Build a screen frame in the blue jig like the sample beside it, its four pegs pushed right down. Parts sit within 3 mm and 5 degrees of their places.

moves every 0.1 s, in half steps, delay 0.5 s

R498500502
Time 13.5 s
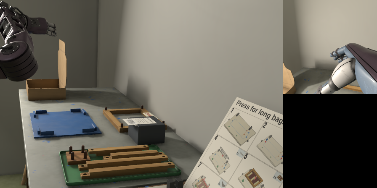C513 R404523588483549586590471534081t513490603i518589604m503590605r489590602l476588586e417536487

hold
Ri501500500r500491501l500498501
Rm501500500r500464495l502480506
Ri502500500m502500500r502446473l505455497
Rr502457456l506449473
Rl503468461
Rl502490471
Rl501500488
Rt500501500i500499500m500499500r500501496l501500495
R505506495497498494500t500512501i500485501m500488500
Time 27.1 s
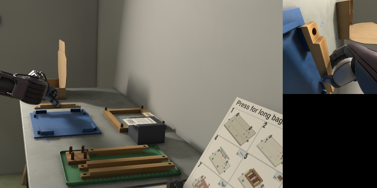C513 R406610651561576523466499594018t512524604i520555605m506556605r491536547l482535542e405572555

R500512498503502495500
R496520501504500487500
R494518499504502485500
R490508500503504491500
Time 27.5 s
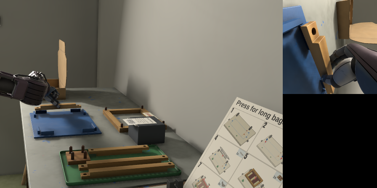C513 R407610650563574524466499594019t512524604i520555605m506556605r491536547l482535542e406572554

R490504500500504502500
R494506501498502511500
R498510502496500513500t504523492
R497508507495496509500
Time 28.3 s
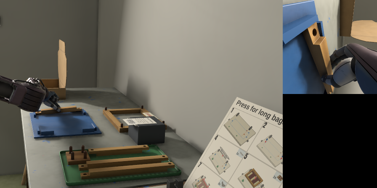C513 R407614649566571524469497595019t511524605i519555605m506556605r491536547l482535542e404577552

Rt505532486i499488496
Rt504525490i499491497m499490495
Rt501509498i499497499m500496499
Rt500499500i500501500m500501500
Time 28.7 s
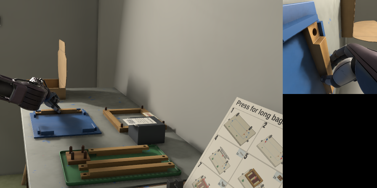C513 R407616649563574524467497594019t512523605i519554605m506554605r491536547l482535542e404576553

R496498503t500497500i500504500m500504500
R496494503t500497500i500505500m500505500
R498470500i500503500e509478505
R499444496i499500500
R512428474498500500500i500499500
R526430449i500500501r500499503l500499503
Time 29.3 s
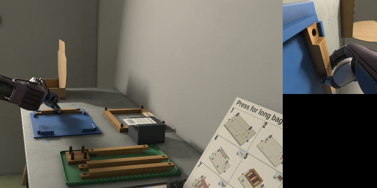C513 R407616649562574524467497594022t511520605i520554604m505555605r491536547l482535542e404576553

R542450422t501500500i501502501
R549478407m500501501r500498506l501498505
R554494398m500501500r500500503l500499502
R552500398t500501499i500501500m500501500r500500503l501498503e529488396
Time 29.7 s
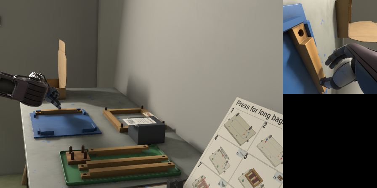C513 R407608649562574524467497594028t511518605i519558604m505559605r491536547l482535542e406573553

R552500398498502500500r500500502l501499502e523482395
R552500400l501499502e515480396
R553498402r500500502
R554498400l500500501
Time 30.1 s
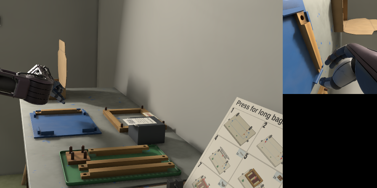C513 R416600633562575524467497594029t512518605i520559605m505560605r492534551l482534546e414567540

R552498400r500500501
R552500400r500499501
R552498400
R554498400498502500500
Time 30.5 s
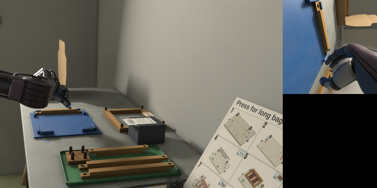C513 R427600613562575523468498595029t512519604i520560605m505560605r492534554l482532549e419565518

R552498400
R552500400
R552500400
R554500400498500498500
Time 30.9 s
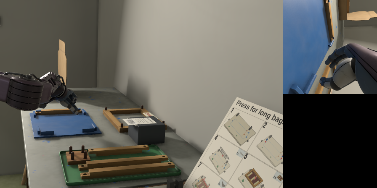C513 R438600592562575523468498595029t512519604i520560605m505560605r492534555l482532550e418561497

R554498400
R553498402498500500500
R553498402
R552500400
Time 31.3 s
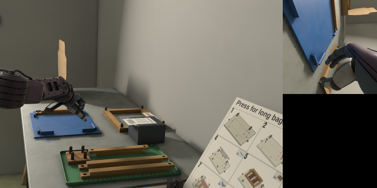C513 R449600572562575522469498595029t512519604i520560605m505560605r492534556l482532550e412555480

R552498400
R552498400498502500500
R553498402
R553500402
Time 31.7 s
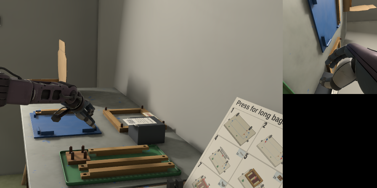C513 R460600551563575521469499595029t512519604i520560605m505560605r492534556l482532550e406551468

R553498402
R554498400e512502512
R553500402498500498500e520504523
R550504409
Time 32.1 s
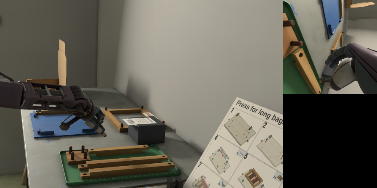C513 R471600530562575520470499595029t512519604i520560605m505560605r492534556l482532550e401551463

R534520436
R518534463
R506528487
R501512496
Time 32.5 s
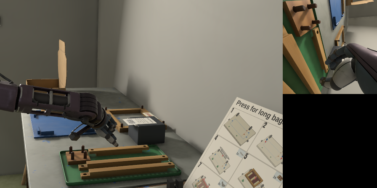C513 R482600510562575521469499595029t512519604i520560605m505560605r492534556l482532550e401552463

hold
hold
R505514507500502500500
R512530512
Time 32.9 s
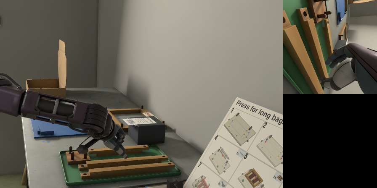C513 R489605498563575520469500595029t512519604i520560605m505560605r492534556l482532550e406555470

R517542515500502500500
R516544512e523540555
R512538508e524540559
R505532505
R501516504
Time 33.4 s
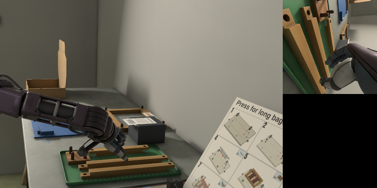C513 R490607498563575520470500595029t512519604i520560605m505560605r492534556l482532550e408558473

hold
hold
Ri500501500
hold
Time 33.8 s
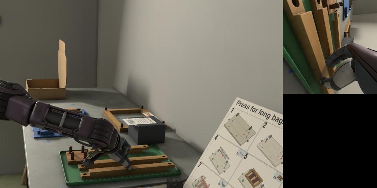C513 R493615500563575519471500596029t512519604i520560605m505560605r492534556l482532550e412564483

Rt500504500i500496500m500495500
hold
Rm500495500
Rt500503500i501496500m500495500
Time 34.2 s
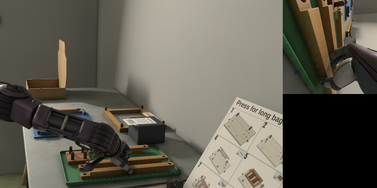C513 R493616501563575519471500596029t512519604i519559605m505560605r492534556l482532550e413565485

Rt500498500i501496500m500501500
Rt501507498i500497499m500497498l500501500
Rt502523493i499491497m499490495r500500498l500501499
Rt504535484i498485494m499483492l501500498
R498486500t504535483i498483493m499482492r500500497l501500498
R496458501t504535483i498481493m499481492l501500498
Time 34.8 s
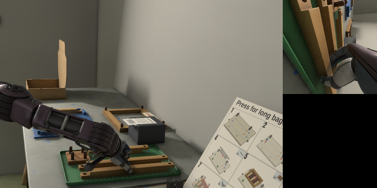C513 R493616501563575519471500596022t512521604i520556605m505555606r492534556l482532550e413565485

R488430512500496500500t504531485i498483493m499483492r500500498l500500498
R470414529500488500500t502525490i498487495m501487494r500500498l500500498
R452426551500478500500t503528488i497486495m502486494r500500498l500500498
R437458569500470500500t503531486i497485495m501485493r500500498
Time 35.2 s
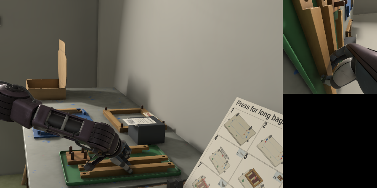C513 R493616501563575519471500596018t513524604i520555605m505555605r492534554l482533548e413565485

R427484583500464500500t503533484i497484494m500484492r500500498l500501498
R423496588502464500500t503532485r500500498
R423500588502462500500t503531486m500484493r500501498e497494492
R423500588502462502500i499484494m498485493l500501499
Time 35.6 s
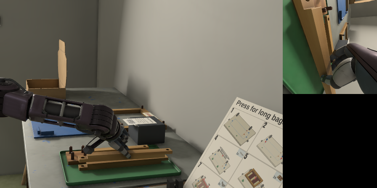C513 R490603504562576522466500594018t513523604i520554605m504554605r492533551l482533546e409559475

R423500588500462502500
R423500588500462500500t502530487i499485495r500501499
R424500590500460500500
R425500587500462500500
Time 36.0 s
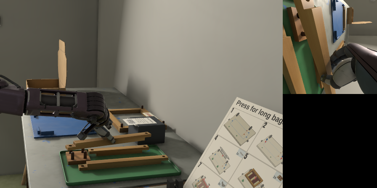C513 R474600523554575537442501582018t513524604i519554605m507554605r492534549l482534544e404555467

R427500585500462500500t502529488r499501499
R425498585500462502500t502528488i497486495e520508533
R425498587500464502500m501486493e525508542
R426498589502464500500i498486495m501486494r500501500e527514550
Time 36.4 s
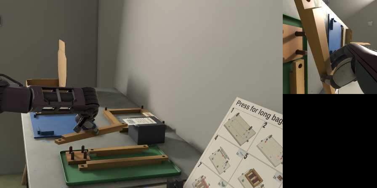C513 R460600538544575549425501566018t513524604i520555605m504554605r492535548l482535543e405555468

R427500587502462500500e525516555
R425500587500462500500e527514564
R425498587500464500500e526514571
R425498587500464500500e523516575
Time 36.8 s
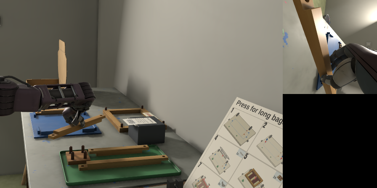C513 R443600558527576559409500542018t513524604i519555605m504554605r491536547l482535543e410558476

R425500585500462500500t502527489e522512584
R425498587500462500500
R427498587500464500500
R426498589500464500500e509500604
